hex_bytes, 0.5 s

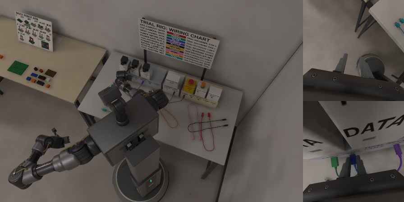R -222 1800 1212, 18 87 45, 93 0 -37, 17. L -644 1664 581, -9 93 37, 97 0 23, 36. Base. Camera 1874, -1 88 48, 100 1 0

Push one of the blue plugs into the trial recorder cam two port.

8377FB81D800800800FFA800800800800800800AB4800800800
